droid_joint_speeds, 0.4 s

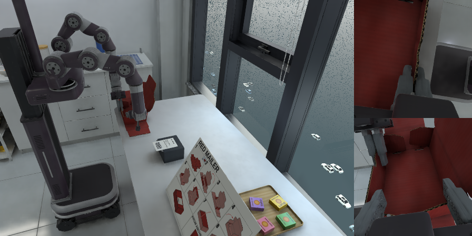R joints 16 81 10 86 -106 -63 0, 411 -92 74, 2 89 -46, 100 0 5, 91. L joints -8 37 72 69 -84 -30 3, 335 39 37, 1 -50 -87, -100 -1 0, 7. Torso joints 786. Base. Camera 226 -1389 838, 29 80 -53, 94 -33 1

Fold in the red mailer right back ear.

[-0.01, 0.00, 0.01, 0.01, 0.02, 0.01, -0.02, 0.03, 0.00, 0.00, 0.00, 0.00, 0.00, 0.00, 0.00, 1.00, 0.000, 0.000, 0.000, 0.000]
